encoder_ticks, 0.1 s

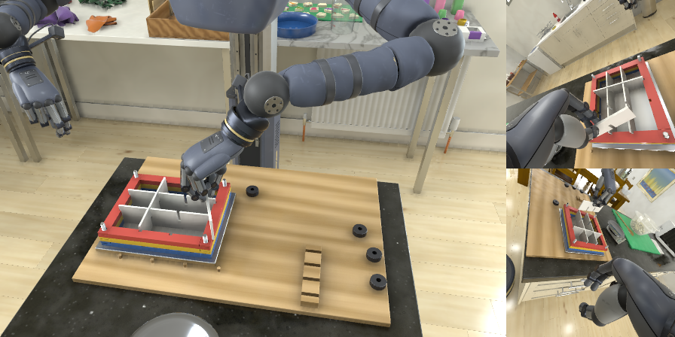R joints 21 62 -29 114 84 -64 -34, 441 -247 145, 0 0 -100, 42 91 1, 28, tips 14 25 124, 24 68 126, 7 68 125, -10 40 66, -22 39 59. L joints 56 54 -72 108 71 -47 -2, 508 155 134, 2 -3 -100, -60 80 -3, 0, tips 15 -40 124, 24 -52 126, 6 -54 125, -10 -42 56, -21 -38 54. Torso joints 873. Base. Camera 994 454 635, -72 -30 -62, -37 93 -2
2292,2753,1713,3345,3003,1323,1664,28,14,25,124,24,68,126,7,68,125,-10,40,66,-22,39,59,2687,2667,1228,3278,2850,1509,2020,0,15,-40,124,24,-52,126,6,-54,125,-10,-42,56,-21,-38,54,873,0,0,2048

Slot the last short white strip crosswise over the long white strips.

2292,2753,1713,3345,3002,1323,1664,28,15,24,124,24,68,126,7,68,125,-10,40,66,-21,39,59,2712,2585,1214,3229,2963,1476,1828,0,18,-61,114,21,-41,121,6,-45,120,-10,-42,57,-20,-38,55,873,0,0,2048
